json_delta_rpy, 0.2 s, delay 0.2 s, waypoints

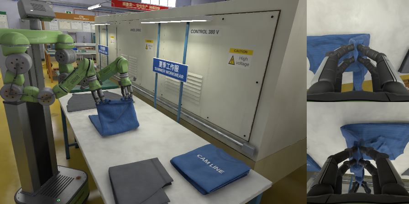R 426 48 220, 26 9 -96, -70 71 -12, 1, tips 19 -8 146, 18 10 146, -18 5 146, -18 -11 146. L 571 194 222, 21 -2 -98, 69 -70 16, 1, tips 18 4 146, 18 -13 147, -18 -11 148, -18 7 147. Base. Camera 1047 -1074 667, -21 92 -33, 97 24 5

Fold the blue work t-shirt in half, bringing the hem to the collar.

{"right": {"position": {"x": 0.6, "y": -0.8, "z": -0.1}, "rotation": {"roll": 0.0, "pitch": 0.8, "yaw": 0.0}, "grip": 0.00, "thumb": {"thumb_x": 0.1, "thumb_y": 25.6, "thumb_z": -15.6}, "index": {"index_x": 0.0, "index_y": -37.6, "index_z": -24.8}, "middle": {"middle_x": 0.0, "middle_y": -34.9, "middle_z": -24.8}, "ring": {"ring_x": 0.0, "ring_y": 35.9, "ring_z": -23.0}}, "left": {"position": {"x": 0.7, "y": -0.7, "z": -0.1}, "rotation": {"roll": 0.1, "pitch": 0.0, "yaw": 0.0}, "grip": 0.00, "thumb": {"thumb_x": -0.2, "thumb_y": -26.4, "thumb_z": -16.7}, "index": {"index_x": 0.0, "index_y": 38.9, "index_z": -24.6}, "middle": {"middle_x": 0.0, "middle_y": 40.5, "middle_z": -27.4}, "ring": {"ring_x": 0.0, "ring_y": -38.5, "ring_z": -27.4}}, "base": {"forward": -52.3, "left": 52.4, "turn_left": 0.1}}
